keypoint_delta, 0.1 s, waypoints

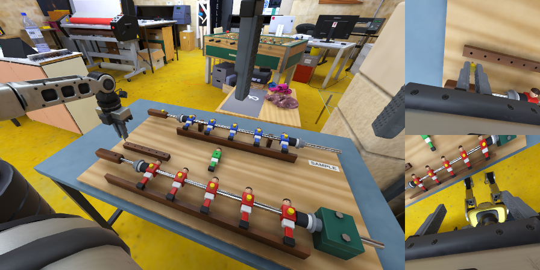R 96 67 134, 0 100 0, 84 0 -54, 110. L -314 387 479, 0 100 0, 94 0 -35, 11. Base. Head 33 39. Camera 484, 0 63 78, 100 0 0

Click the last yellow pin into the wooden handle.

R500500499 L503466424489500503510500495 B500500499 E500499
